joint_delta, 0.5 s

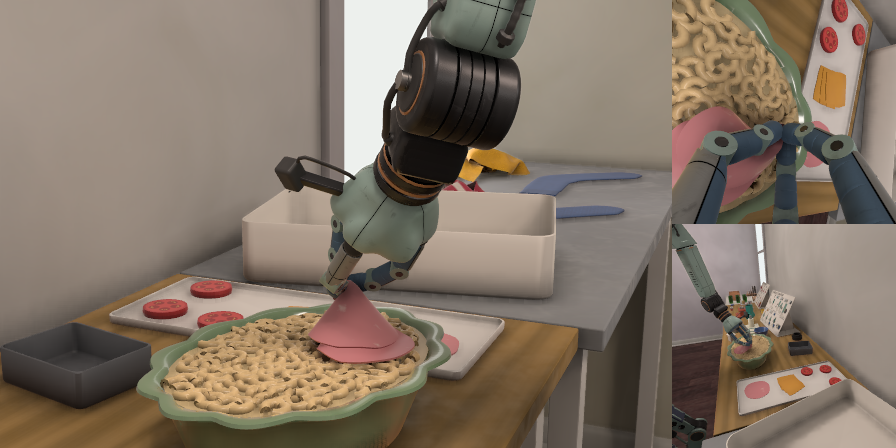R joints -26 25 134 -104 40 -143, 429 56 135, 55 -38 -74, -18 -92 34, 0, tips 0 -10 147, 4 3 147, -7 7 147. Torso joints 282. Base. Camera 67 826 385, 42 -88 -23, -90 -43 0

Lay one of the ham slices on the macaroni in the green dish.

R554512498430485524499t500513493i485492490m516488490
